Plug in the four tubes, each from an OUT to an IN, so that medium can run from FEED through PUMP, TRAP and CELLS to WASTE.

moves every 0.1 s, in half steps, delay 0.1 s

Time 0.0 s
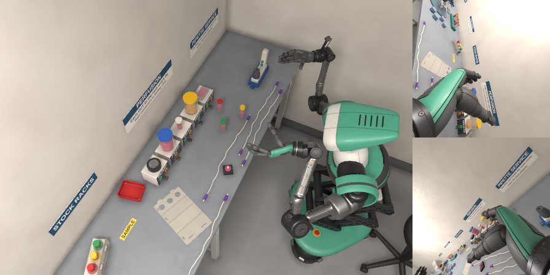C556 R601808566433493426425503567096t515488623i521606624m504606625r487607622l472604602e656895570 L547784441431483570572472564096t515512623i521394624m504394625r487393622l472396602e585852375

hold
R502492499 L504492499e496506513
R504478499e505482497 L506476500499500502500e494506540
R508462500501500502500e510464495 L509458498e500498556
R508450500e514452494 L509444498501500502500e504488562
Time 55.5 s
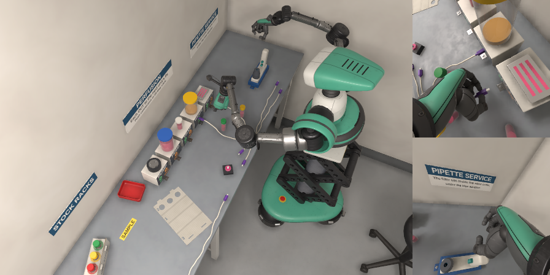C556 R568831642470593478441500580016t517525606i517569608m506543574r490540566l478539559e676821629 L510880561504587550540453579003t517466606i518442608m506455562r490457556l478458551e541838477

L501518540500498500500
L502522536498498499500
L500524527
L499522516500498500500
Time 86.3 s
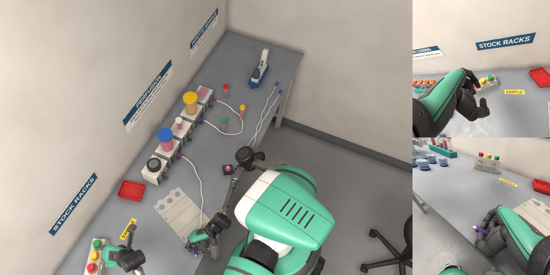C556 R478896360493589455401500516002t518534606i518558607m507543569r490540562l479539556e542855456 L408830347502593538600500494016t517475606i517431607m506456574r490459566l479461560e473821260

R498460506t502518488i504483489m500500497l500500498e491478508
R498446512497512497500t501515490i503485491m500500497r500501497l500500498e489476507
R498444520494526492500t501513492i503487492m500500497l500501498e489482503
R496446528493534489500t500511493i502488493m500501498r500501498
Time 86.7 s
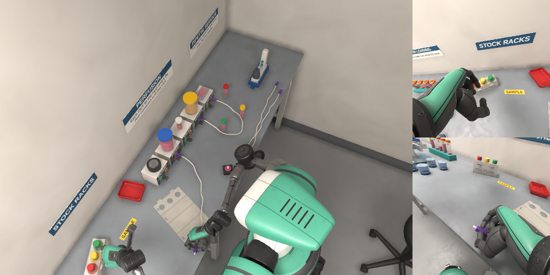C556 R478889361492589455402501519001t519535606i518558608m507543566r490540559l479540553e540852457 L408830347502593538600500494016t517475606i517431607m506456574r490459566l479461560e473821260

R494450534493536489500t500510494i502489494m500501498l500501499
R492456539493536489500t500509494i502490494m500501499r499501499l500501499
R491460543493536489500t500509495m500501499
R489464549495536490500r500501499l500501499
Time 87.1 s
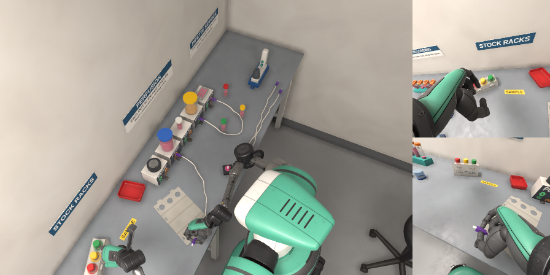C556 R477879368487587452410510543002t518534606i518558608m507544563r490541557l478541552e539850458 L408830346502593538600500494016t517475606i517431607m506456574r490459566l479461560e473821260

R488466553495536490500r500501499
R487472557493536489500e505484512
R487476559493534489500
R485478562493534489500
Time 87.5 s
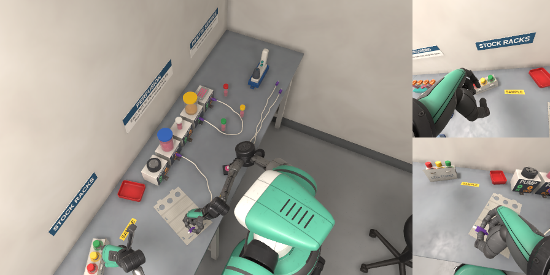C556 R474872379480586452425519564003t518534606i518558608m507545563r490542556l478542551e540848459 L408830346502593538600500494016t517475606i517431607m506456574r490459566l479461560e473821260

R484482566493536489500
R484486566493536489500
R484490568495536490500
R483494570495536490500
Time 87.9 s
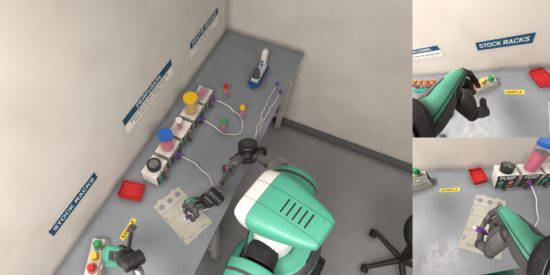C556 R471868392475584453445528579003t518534606i518558608m507545563r490542556l478542551e543846462 L408830347502593538600500494016t517475606i517431607m506456574r490459566l479461560e473821260

R482496568493536489500
R482500568493536489500
R482504568493536489500e507490506
R482508568495536490500
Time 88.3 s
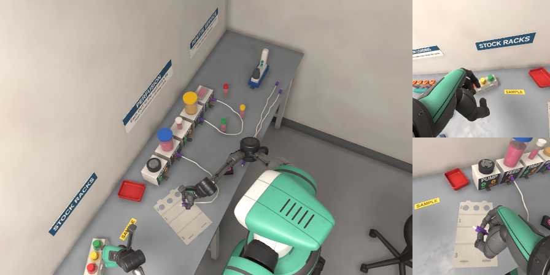C556 R467867405470584455466534588003t518534606i518558608m507545563r490542556l478542551e545846463 L408830347502593538600500494016t517475606i517431607m506456574r490459566l479461560e473821260

R480510565495534490500
R480516561493534489500
R480518559493536489500
R479522556493536489500
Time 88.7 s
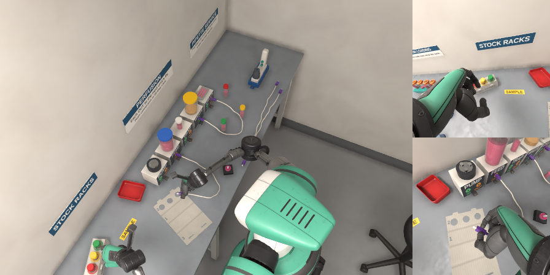C556 R462869420465585460495541591003t518534606i518558608m507545563r490542556l478542551e545845464 L408830346502593537600500494016t517475606i517431607m506456574r490459566l479461560e473820260

R480524552495536490500
R479528548495536490500
R478532544495536490500
R478538537493534489500
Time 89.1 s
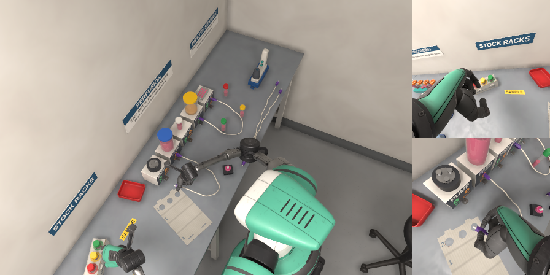C556 R458875432462585465522545586003t518534606i518558608m507545563r490542556l478542551e544846462 L408830346502593537600500494016t517475606i517431607m506456574r490459566l479461560e473820260

R479542534494532492500
R479544527497520495500e488504490
R482542520
R488526511
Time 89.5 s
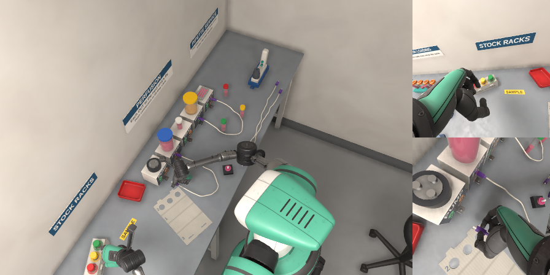C556 R454882438460586469541547578003t518534606i518558608m507545563r490542556l478542551e540848459 L408830346502593537600500494016t517475606i517431607m506456574r490459566l479461560e473821260

R497510503
hold
hold
Ri503489493r500501500
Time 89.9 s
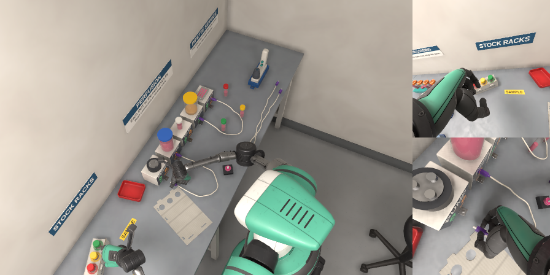C556 R452887440460587470542547578003t518534606i518558608m507545563r490542556l478542551e540848459 L408830347502593538600500494016t517475606i517431607m506456574r490459566l479461560e473821260

hold
hold
hold
hold
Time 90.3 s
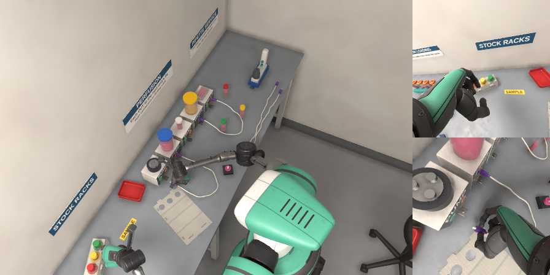C556 R452887440460587470542547578003t518534606i523558608m507545563r490543556l478542551e540848459 L408830347502593538600500494016t517475606i517431607m506456574r490459566l479461560e473821260

Rt501511494i498489493
hold
hold
R493500504500502500500t502511494
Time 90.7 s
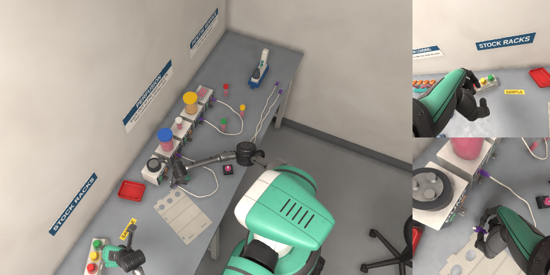C556 R452887440460587470542547578003t517534606i522558607m507545563r490543556l478542551e540848459 L408830347502593538600500494016t517475606i517431607m506456574r490459566l479461560e473821260

R483500509
R471502512501502502500
R467502513501502502500
R469502514501502502500
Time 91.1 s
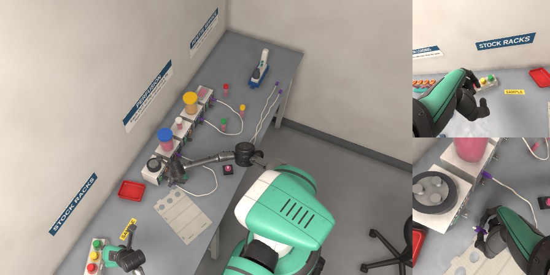C556 R448887442459586470543547577003t518534606i522558607m507545563r490543556l478542551e538847457 L408830347502593537600500494016t517475606i517431607m506456574r490459566l479461560e473821260

R474500511501504502500
R483500507
hold
R499498502
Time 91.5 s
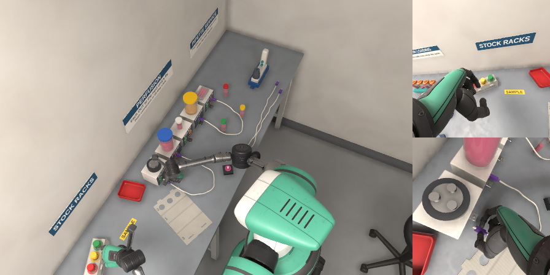C556 R443888444458586472544547577003t518534606i522558607m507545563r490543556l478542551e534846455 L408830347502593537600500494016t517475606i517431607m506456574r490459566l479461560e473821260

hold
hold
hold
R498502499492508491500
R496504501486516483500
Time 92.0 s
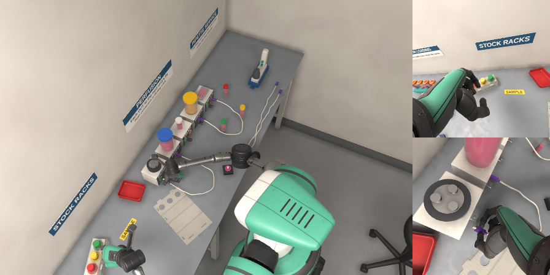C556 R443888445458586472544547577003t518534606i522558607m507545563r490543556l478542551e534846455 L408830347502593538600500494016t517475606i517431607m506456574r490459566l479461560e473821260

R494504498488512486500
R499502498t503511494
hold
hold
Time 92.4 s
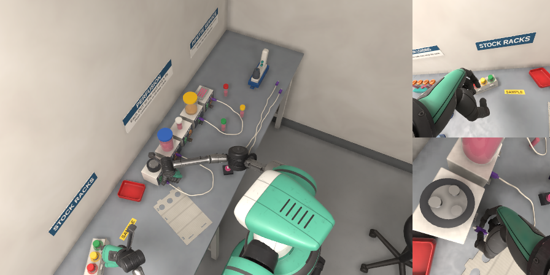C556 R442889444463587468553548570003t518534606i522558607m507545563r490543556l478542551e530845451 L408830346502593537600500494016t517475606i517431607m506456574r490459566l479461560e473821260

hold
hold
R494500505
R489498507
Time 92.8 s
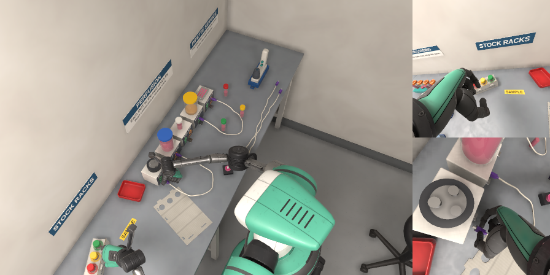C556 R442889444463587468553548570003t519534606i522558607m507545563r490543556l478542551e530845451 L408830347502593538600500494016t517475606i517431607m506456574r490459566l479461560e473821260

R487498509
R490498505
R493500504
R494500505499500502500
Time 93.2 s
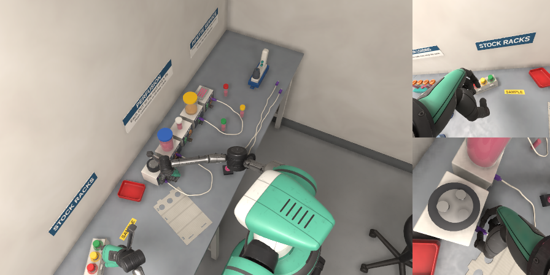C556 R440888446463587468553548570003t519534606i522558607m507545563r490543556l478542551e528844450 L408830347502593537600500494016t517475606i517431607m506456574r490459566l479461560e473821260

R494498505494500505500
R494498505493500504500
R494498505500500500500
R494498505510500495500t504515492i500485491m500500501
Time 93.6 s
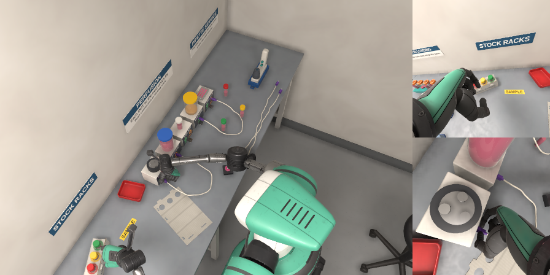C556 R439888446461586465552551568003t518534606i521558607m507545563r490543556l478542551e528844450 L408830346502593538600500494016t517475606i517431607m506456574r490459566l479461560e473821260

R493500504505500497500t505524484i502477483r500500501l500499501
R492500506493502502500t506529478i504473477
R493500508488502505500t506530477i506473477r499500500
R491500510491502503500t506531476i507472477l501501500
